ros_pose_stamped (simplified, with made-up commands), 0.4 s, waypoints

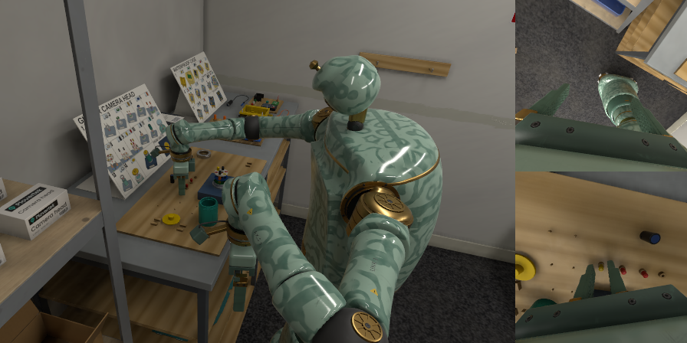R 546 -255 891, 0 0 -100, 14 -99 0, 23. L 341 271 1021, 0 0 -100, -1 -100 0, 110. Base. Camera 359 801 1586, -5 -87 -50, -100 2 8
right_pose: {position: {x: 0.5464, y: -0.2547, z: 0.8914}, orientation: {x: 0.997, y: 0.071, z: -0.002, w: 0.001}}
right_gripper: {position: 0.0235}
left_pose: {position: {x: 0.3411, y: 0.2706, z: 1.0213}, orientation: {x: 1.000, y: -0.004, z: 0.002, w: 0.001}}
left_gripper: {position: 0.1100}
base: {forward: 0.0000, left: 0.0000, turn_left: 0.000}

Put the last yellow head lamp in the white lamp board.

right_pose: {position: {x: 0.5471, y: -0.2549, z: 0.8910}, orientation: {x: 0.997, y: 0.071, z: -0.002, w: 0.001}}
right_gripper: {position: 0.0005}
left_pose: {position: {x: 0.3410, y: 0.2706, z: 1.0213}, orientation: {x: 1.000, y: -0.004, z: 0.002, w: 0.001}}
